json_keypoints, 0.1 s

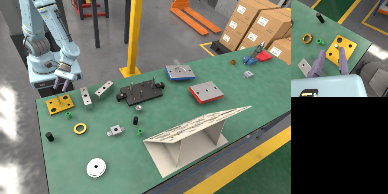R 454 46 109, 59 -57 -57, -69 -72 0, 37. Camera 1157 94 765, -54 39 -74, 46 88 13
{"arm": {"points": [382.7, 114.1, 178.1, 473.4, 66.6, 109.5, 434.3, 25.8, 109.3]}}

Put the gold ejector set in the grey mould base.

{"arm": {"points": [383.2, 113.3, 175.0, 470.4, 62.1, 106.5, 438.3, 28.7, 106.3]}}
